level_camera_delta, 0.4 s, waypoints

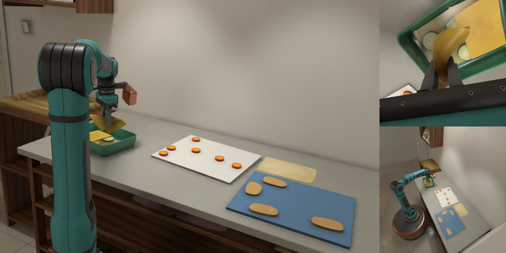R -309 483 1355, 0 100 0, -59 0 81, 17. Camera 600, 2 33 94, 100 -7 0

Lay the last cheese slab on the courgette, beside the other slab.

R501539501500501500499
